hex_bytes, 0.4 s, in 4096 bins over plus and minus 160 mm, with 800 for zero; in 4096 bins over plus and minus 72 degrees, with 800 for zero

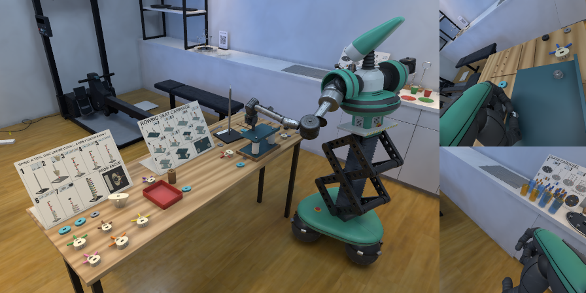R 883 770 2270, -32 94 13, 36 -1 93, 34, tips 16 13 110, 15 80 110, 6 44 74, -10 40 66, -21 39 60. L 205 819 1650, 0 100 -1, -12 -1 -99, 1, tips 18 -35 106, 18 -59 107, 6 -43 70, -10 -40 62, -21 -40 56. Base. Camera 940, 0 49 87, 100 -1 0

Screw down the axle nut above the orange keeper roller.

800800800800800800A548008008008008008008008008008008008008008008007FB80D8097FD7FE659EF37F88748287F57A78198007F380E80280D80F7F480C806800800800
